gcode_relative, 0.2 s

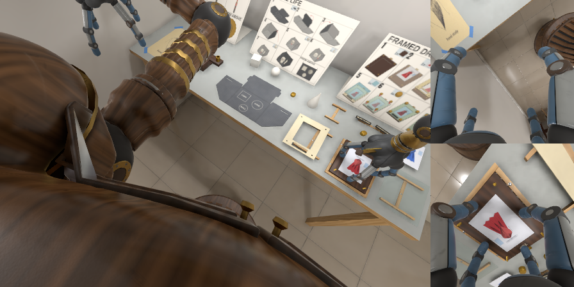R 573 -392 31, 0 0 -100, 98 -21 0, 145, tips 0 -82 179, 62 0 179, 0 82 179, -62 0 179. L 501 639 317, 0 0 -100, 0 -100 0, 195, tips 0 110 179, 110 0 179, 0 -110 179, -110 0 179. Base. Camera 92 27 724, 38 20 -90, 45 -89 0

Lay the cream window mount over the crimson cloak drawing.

T1 G91 G1 X-0.3 Y0.4 Z8.4 A0.0 B0.0 C0.0 S143.3
T1 M100 (thumb) 0.0 -0.5 -0.1
T1 M100 (index) 20.9 -0.2 -0.1
T1 M100 (middle) 0.0 0.6 0.0
T1 M100 (ring) -21.0 0.0 0.0
T2 G91 G1 X0.3 Y0.0 Z-0.2
